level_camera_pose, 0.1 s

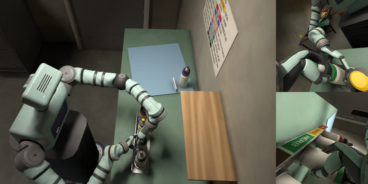R 24 1210 452, 85 53 -6, 7 0 100, 50, tips 14 8 105, 18 70 105, 3 71 105. L 26 1130 452, 0 100 0, 65 0 76, 36, tips 13 -15 104, 20 -63 105, 5 -64 106. Base. Camera 1306, 0 83 55, 100 0 0
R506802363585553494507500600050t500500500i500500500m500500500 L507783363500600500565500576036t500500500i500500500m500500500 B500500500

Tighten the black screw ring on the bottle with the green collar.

R506803363585553494507500600035t502535491i500476495m501487497 L507782363500600500565500576037t500501500i500499500m500499500
